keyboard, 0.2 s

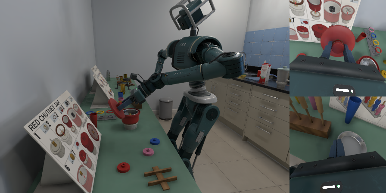R -64 424 1489, -74 54 -40, -62 -31 72, 1. L -112 260 761, -82 57 -2, -3 0 100, 36. Base. Camera 463, 0 27 96, 100 0 0

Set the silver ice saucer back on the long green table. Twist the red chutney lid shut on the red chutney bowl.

R> f8 s1 k2 l2 x1 L> x14
